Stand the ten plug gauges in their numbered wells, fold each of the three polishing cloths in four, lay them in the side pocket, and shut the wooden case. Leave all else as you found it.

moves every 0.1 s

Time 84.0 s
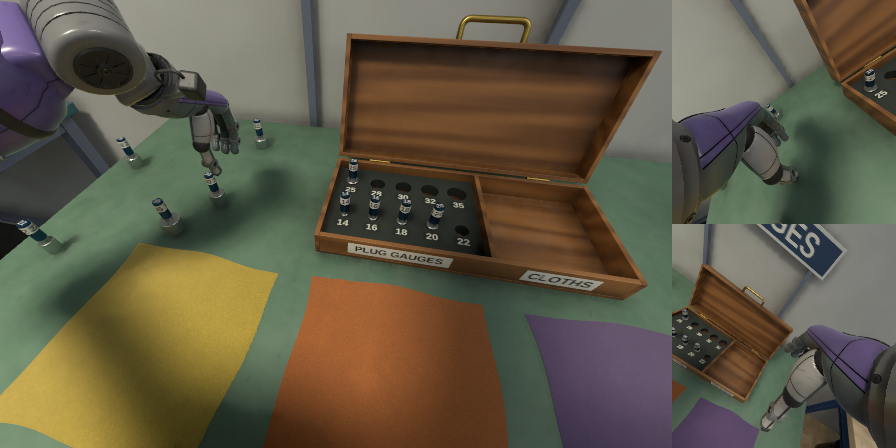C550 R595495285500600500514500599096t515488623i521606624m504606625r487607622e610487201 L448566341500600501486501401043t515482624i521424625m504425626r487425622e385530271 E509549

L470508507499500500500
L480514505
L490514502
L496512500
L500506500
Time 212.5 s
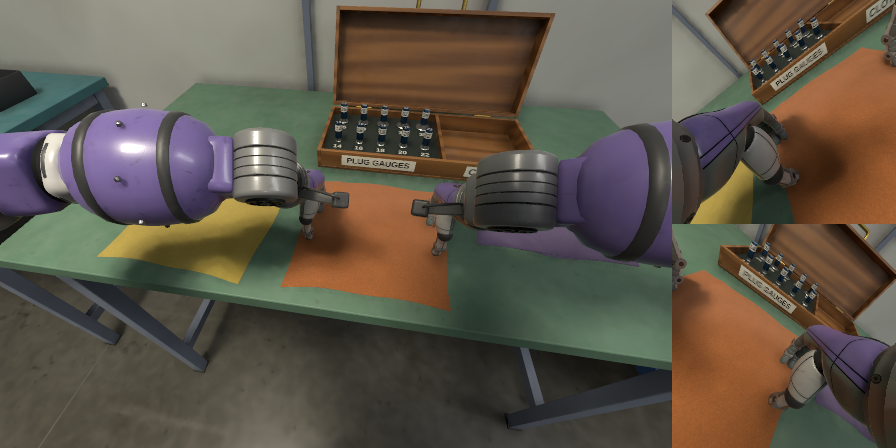C550 R540593324500600501514499599049t514515625i521579626m504579625r487580622e602523267 L486593331501600502486502401050t514486624i521421626m504421626r487420621e407540292 E509549

hold
R501503500t501506500i500494500m500495500r500495500 Li500506500r500505500
R501503501i500494500m500495500r500495500 Lt501495500i500506500m500506500r500505500
Rt501505500i500494500m500495500r500495500 Li500506500r500505500
Rt500505500i500494500m500495500r500495500 L500503500t501495500i500506500m500505500r500505500
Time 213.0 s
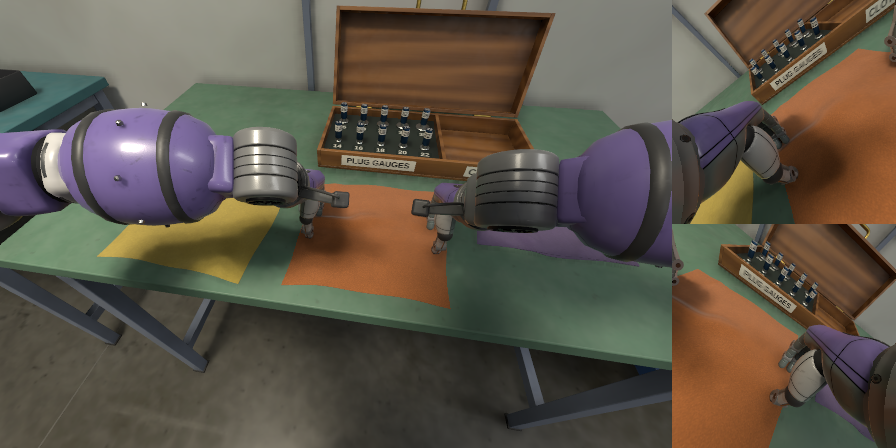C550 R540593323500600501514499599036t515519625i521569626m504570625r488571622e602523267 L486593331500600501486501401037t514482624i521430626m504430625r487429622e407540292 E509549

Rt500506500i500493500m500495500r500495500 Lt501495500i500506500m500505500r500505500
Rt500506500i500493500m500495500r500495500 Lt501495500i500506500m500505500r500505500
Rt500507500i500493500m500495500r500494500 Lt500494500i500506500m500505500r500505500
Rt501507500i500493500m500495500r500494500 Lt500494500i500506500m500505500r500505500
Rt501508499i500493499m500495500r500494500 Lt500494500i500507500m500505500r500505500
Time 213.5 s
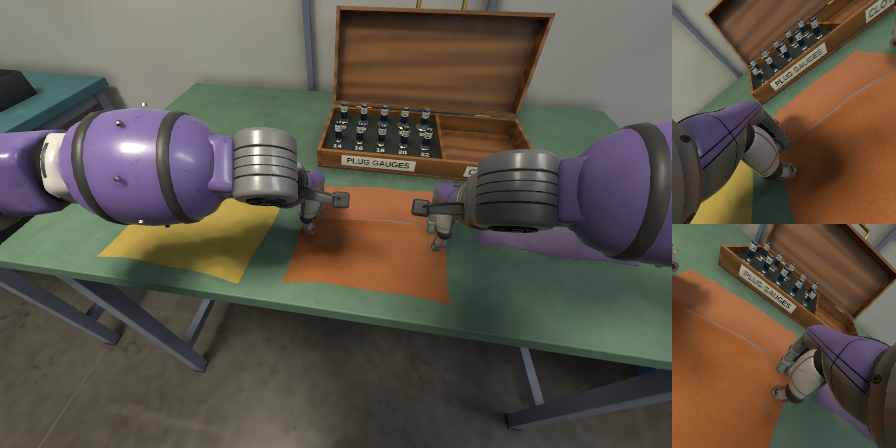C550 R540593323500600501514499599020t515526625i521559626m504563625r488562622e602523267 L486593331501600501486501401023t514477625i521439626m504438626r487437622e407540292 E509549

Rt500508499i500493499m500495500r500494500 Lt501493500i500507500m500506500r500505500
Ri500494500m500495500r500494500 Lt501493500i500507500m500505500r500505500
R500502500t500505500i500495500m500495500r500494500 Lt501493500i500507500m500506500r500505500
R500503500t500505500i500495499m500495500r500494500 Lt500493500i500507499m500506500r500505500
Rt500505500i500494499m500495500r500494500 L499504500t500493499i500508498m500506499r500505500
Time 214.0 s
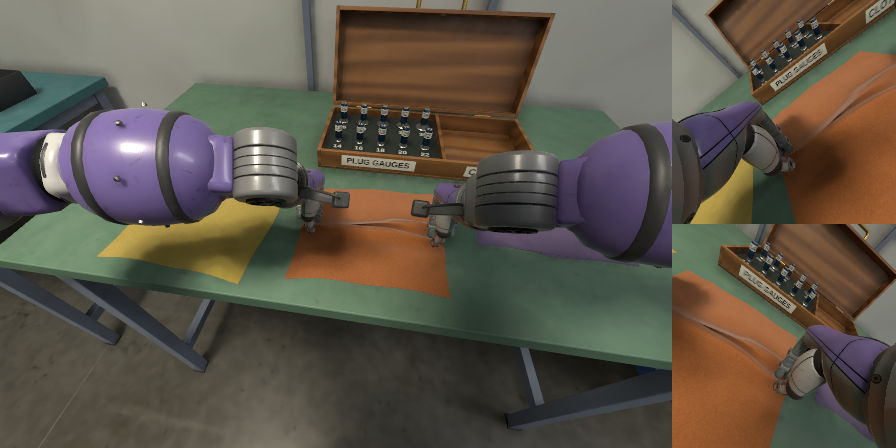C550 R540593324500600501514499599004t515534624i521550625m504555625r487553622e602523267 L486593331501600502486502401008t515470625i521448626m504447626r487445622e407540292 E509549

Rt500505500m500495500r500494500 Lt500491499m500506499r500505500
Rt500506500m500494500r500495499 Lt500495499m500506499r500505500
Rt500506500m500494500 L499503500t500490497i499505498m500502499r500506500
Rt500508498i500497499m500498499 Lt502477493i498512495m500505497
Rt502520493i499489496m501494497r500499500 Lt503467487i498518492m501508496
